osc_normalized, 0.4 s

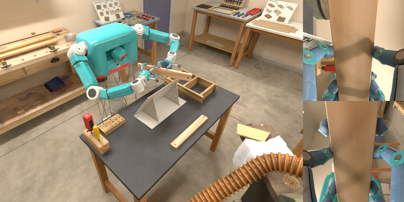R 425 36 346, -41 91 1, -66 -29 -70, 67, tips 0 -41 122, 39 0 122, 0 39 123, -41 0 123. L 505 83 346, 42 -91 0, 65 30 70, 65, tips 0 40 122, 40 0 122, 0 -39 122, -40 0 122. Base. Camera 1235 -770 1033, -53 54 -65, 71 70 1

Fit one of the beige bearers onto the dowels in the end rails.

[0.017, -0.048, -0.001, 0.000, 0.000, 0.000, -0.19, 0.000, -0.140, 0.026, 0.202, -0.013, 0.058, 0.006, 0.202, 0.059, -0.208, -0.013, 0.058, 0.000, 0.000, 0.000, 0.000, 0.000, 0.000, 0.19, 0.000, 0.000, 0.000, 0.000, 0.000, 0.000, 0.000, 0.000, 0.000, 0.000, 0.000, 0.000, 0.000, 0.000, 0.000]
